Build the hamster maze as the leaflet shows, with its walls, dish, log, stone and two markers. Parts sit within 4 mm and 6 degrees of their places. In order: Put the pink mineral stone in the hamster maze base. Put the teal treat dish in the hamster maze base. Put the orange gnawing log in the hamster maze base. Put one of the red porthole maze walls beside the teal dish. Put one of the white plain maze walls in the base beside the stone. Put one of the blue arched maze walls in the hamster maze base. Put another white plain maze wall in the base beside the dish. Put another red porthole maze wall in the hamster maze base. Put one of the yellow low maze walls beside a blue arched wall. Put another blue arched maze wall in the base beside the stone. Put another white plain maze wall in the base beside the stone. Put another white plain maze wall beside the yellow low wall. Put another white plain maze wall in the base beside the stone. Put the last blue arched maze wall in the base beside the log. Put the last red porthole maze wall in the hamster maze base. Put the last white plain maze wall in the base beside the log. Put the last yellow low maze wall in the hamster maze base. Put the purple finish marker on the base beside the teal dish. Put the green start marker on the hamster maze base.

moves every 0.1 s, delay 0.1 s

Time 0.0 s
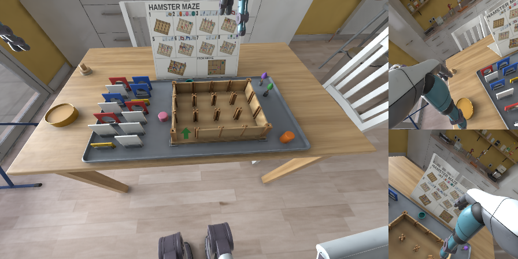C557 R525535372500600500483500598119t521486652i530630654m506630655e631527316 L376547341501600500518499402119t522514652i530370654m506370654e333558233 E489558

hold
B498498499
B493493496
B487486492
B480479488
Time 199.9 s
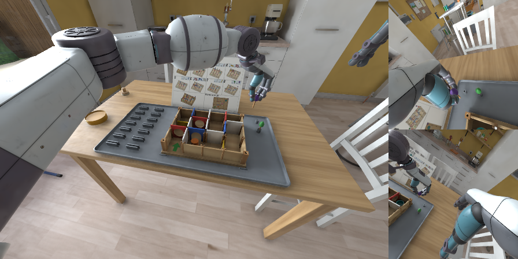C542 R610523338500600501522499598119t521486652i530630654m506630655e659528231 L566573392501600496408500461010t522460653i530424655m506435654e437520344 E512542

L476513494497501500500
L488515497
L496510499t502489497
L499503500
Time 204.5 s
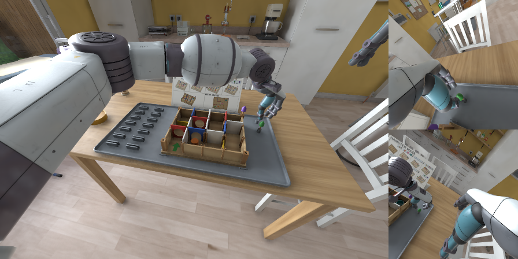C542 R610523338500600501522500598119t521486652i530630654m506630655e659528231 L579588377499600499408499462030t522467653i530417655m506417655e443523344 E512542

hold
hold
L500505500
L500513500
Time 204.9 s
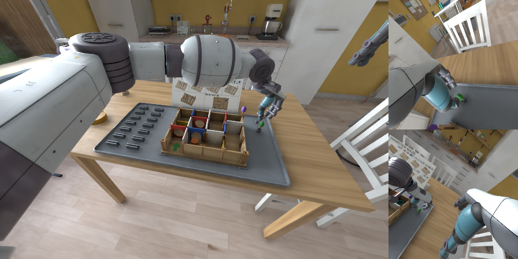C542 R610523338500600501522499598119t521486652i530630654m506630655e659528231 L579589377500600499408499462030t522467653i530417655m506417655e443523344 E512542

L500519500
L500521500i500501500m500501500
L500519500e500507500
L500515500t500496499i500503499m500502499
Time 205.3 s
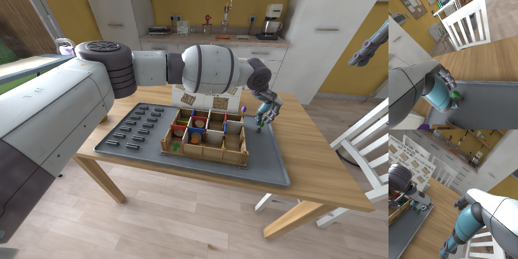C542 R610523338500600501522499598119t521486652i530630654m506630655e659528231 L579597377499600499408499462030t522467653i530417655m506417655e443527344 E512542

L500509499t500499500i500502500m500502500
L500505499
Lt500496500i500503500m500502500
Lt500500501i500501500
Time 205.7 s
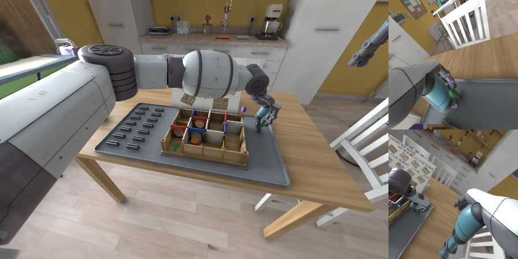C542 R610524338500600501522499598119t521486652i530630654m506630655e659528231 L579600377500600499408499462027t522466653i530419655m506419655e443529345 E512542

Lt499497501i500504500m500504500
Lt499497500i500504500m500505500
Lt500495500i500505500
Lt500494500i500505500m500505500
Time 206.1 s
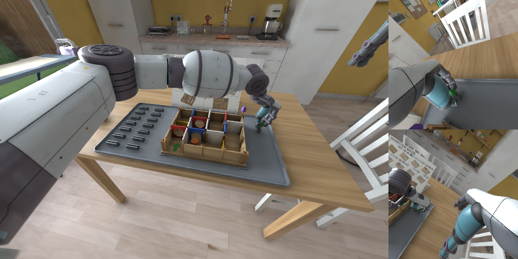C542 R610524338500600501522499598119t521486652i530630654m506630655e659528231 L579600377500600499408499462019t521462653i530423655m506423655e443529345 E512542

Li500505500m499505500
Lt500501500i500500499m500505500
Lt500495498i500503499m500501499
Lt501490497i500505498
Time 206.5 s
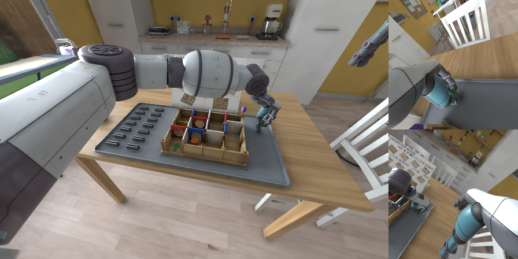C542 R610524338500600501522499598119t521486652i530630654m506630655e659528231 L579600377500600499408499462015t521462654i530426655m506428655e443529345 E512542

Lt501487497i500506499m500500499
Lt501490498m500502499
Lt501492498
Li499507498
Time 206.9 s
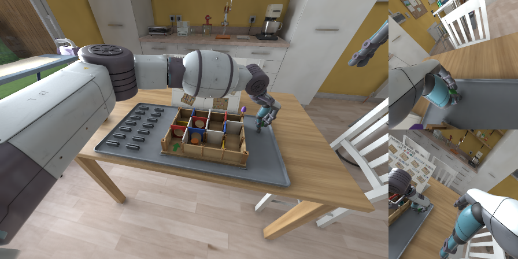C542 R610524338500600501522499598119t521486652i530630654m506630655e659528231 L579600377500600499408499462013t521459653i530425655m506426655e443529345 E512542

hold
hold
L500496500
L500491500
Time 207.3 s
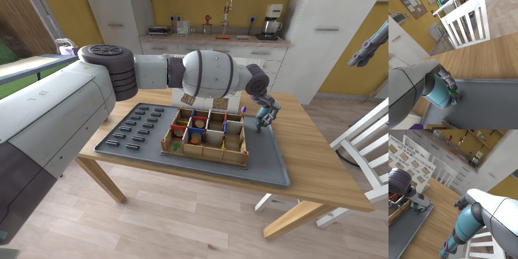C542 R610524338500600501522499598119t521486652i530630654m506630655e659528231 L579600377500600499408499462013t521459653i530426655m506426655e443529345 E512542

L500484500
L499480500
L500480500e499487499
L500483500t501491498m500503499
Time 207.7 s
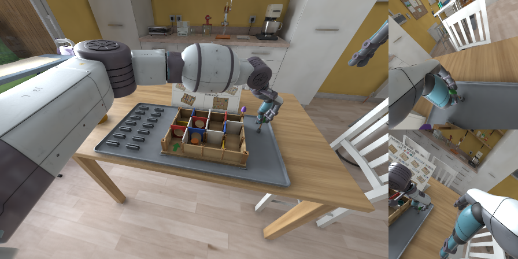C542 R610524338500600501522499598119t521486652i530630654m506630655e659528231 L579593377500600499408499462013t521459653i530426655m506426655e443527344 E512542

L500490501m500503498
hold
Lt501491497i500507497
Li500508497
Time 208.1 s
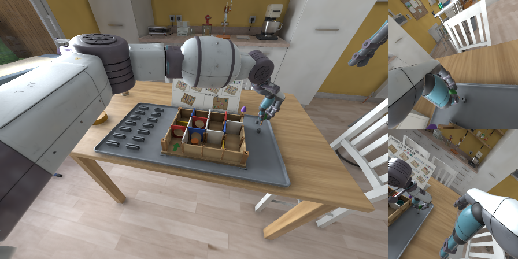C542 R610524338500600501522499598119t521486652i530630654m506630655e659528231 L579590377500600499408499462013t521459653i530426655m505426654e443523344 E512542

L500498499t501490497
L500491499i499507498m501503499
L500482500
L499469500
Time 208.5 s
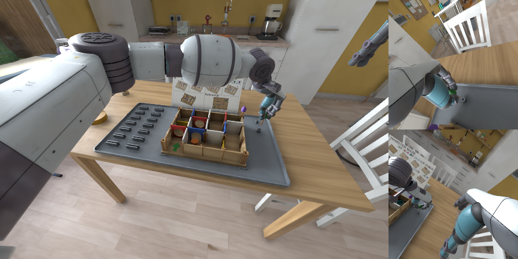C542 R610524338500600501522499598119t521486652i530630654m506630655e659528231 L579587377500600499408499462012t521459653i530426654m506426654e443523344 E512542

L495460499e494477497
L487458496
L478462494t501489497m500504499
L466472490i499508498
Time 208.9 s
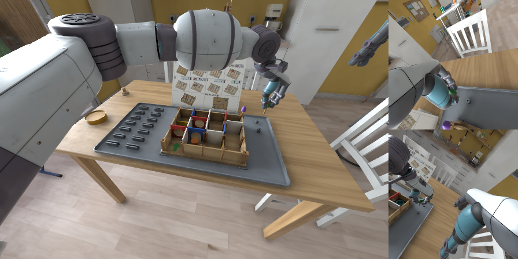C541 R610523338500600501522499598119t521486652i530630654m506630655e659528231 L575571376500600500408499462012t521459653i530426654m506426654e439515343 E512542

L455482488e455488495
L449491487e449492492
L448496486e447498490
L447501485e446502488
